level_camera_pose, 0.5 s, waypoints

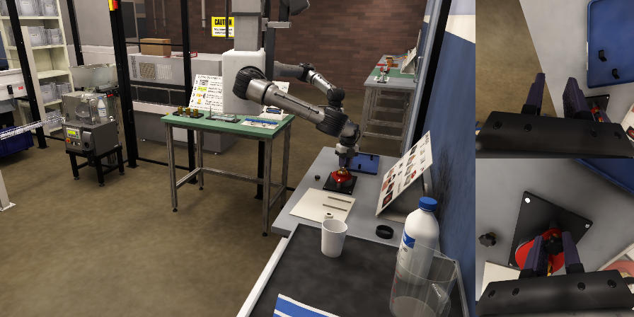R 527 672 1542, 0 100 0, 98 0 17, 24. L 529 568 1842, 0 100 -1, 69 -1 -72, 30. Camera 746, 0 39 92, 100 -1 0
R632668635500600500598500517024 L632642711500600499569499428030

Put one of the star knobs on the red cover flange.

R631668636500600500551500414000
